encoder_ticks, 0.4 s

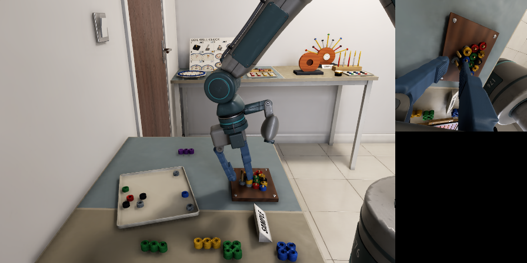R joints 13 27 116 -6 51 -106, 434 -111 46, -25 -2 -97, -96 -12 25, 27. Torso joints 72. Base. Camera 426 544 432, 19 -91 -38, -98 -19 -3
2192,2351,3373,1983,2625,846,27,72,0,0,2048

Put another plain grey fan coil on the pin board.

2190,2362,3300,1988,2690,842,19,72,0,0,2048
